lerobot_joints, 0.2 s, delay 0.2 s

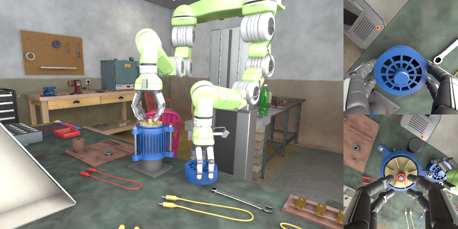R joints -24 11 68 32 124 142 28, 540 8 202, 0 0 -100, -50 87 0, 28, tips 18 -22 146, 18 22 147, -18 22 147, -18 -22 147. L joints -2 -20 57 61 42 -122 -91, 464 183 35, 0 0 -100, 71 71 0, 95, tips 19 57 147, 18 -55 147, -18 -55 147, -18 56 147. Torso joints 802. Base. Camera 1076 573 356, -75 -64 -18, -65 76 1
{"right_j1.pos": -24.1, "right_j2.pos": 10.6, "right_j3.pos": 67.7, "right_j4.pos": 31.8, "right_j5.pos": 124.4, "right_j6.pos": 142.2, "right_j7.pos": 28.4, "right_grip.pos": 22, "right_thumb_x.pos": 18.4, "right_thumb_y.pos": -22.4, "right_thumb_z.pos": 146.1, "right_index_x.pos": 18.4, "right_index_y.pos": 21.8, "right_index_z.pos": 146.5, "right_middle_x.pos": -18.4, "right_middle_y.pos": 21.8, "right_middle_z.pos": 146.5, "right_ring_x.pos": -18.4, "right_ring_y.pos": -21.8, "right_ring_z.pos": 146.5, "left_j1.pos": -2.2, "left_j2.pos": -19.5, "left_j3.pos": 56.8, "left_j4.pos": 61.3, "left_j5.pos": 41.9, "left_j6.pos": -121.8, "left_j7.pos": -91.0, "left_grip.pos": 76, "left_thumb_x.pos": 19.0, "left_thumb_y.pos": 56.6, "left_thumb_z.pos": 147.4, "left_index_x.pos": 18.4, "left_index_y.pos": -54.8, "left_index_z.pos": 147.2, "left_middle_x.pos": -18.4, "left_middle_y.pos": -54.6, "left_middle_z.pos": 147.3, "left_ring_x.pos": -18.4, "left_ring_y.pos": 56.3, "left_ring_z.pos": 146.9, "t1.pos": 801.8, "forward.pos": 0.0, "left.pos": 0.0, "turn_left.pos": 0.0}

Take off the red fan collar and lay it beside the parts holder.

{"right_j1.pos": -24.1, "right_j2.pos": 10.3, "right_j3.pos": 68.0, "right_j4.pos": 31.9, "right_j5.pos": 124.3, "right_j6.pos": 142.4, "right_j7.pos": 28.3, "right_grip.pos": 22, "right_thumb_x.pos": 18.4, "right_thumb_y.pos": -20.5, "right_thumb_z.pos": 146.2, "right_index_x.pos": 18.4, "right_index_y.pos": 19.4, "right_index_z.pos": 146.6, "right_middle_x.pos": -18.4, "right_middle_y.pos": 19.4, "right_middle_z.pos": 146.6, "right_ring_x.pos": -18.4, "right_ring_y.pos": -19.4, "right_ring_z.pos": 146.6, "left_j1.pos": -2.4, "left_j2.pos": -19.4, "left_j3.pos": 56.8, "left_j4.pos": 61.1, "left_j5.pos": 41.9, "left_j6.pos": -121.8, "left_j7.pos": -90.7, "left_grip.pos": 64, "left_thumb_x.pos": 17.7, "left_thumb_y.pos": 27.1, "left_thumb_z.pos": 145.9, "left_index_x.pos": 20.9, "left_index_y.pos": -7.3, "left_index_z.pos": 138.2, "left_middle_x.pos": -15.9, "left_middle_y.pos": -7.6, "left_middle_z.pos": 138.3, "left_ring_x.pos": -15.9, "left_ring_y.pos": 7.8, "left_ring_z.pos": 137.9, "t1.pos": 801.8, "forward.pos": 0.2, "left.pos": 0.1, "turn_left.pos": 0.0}
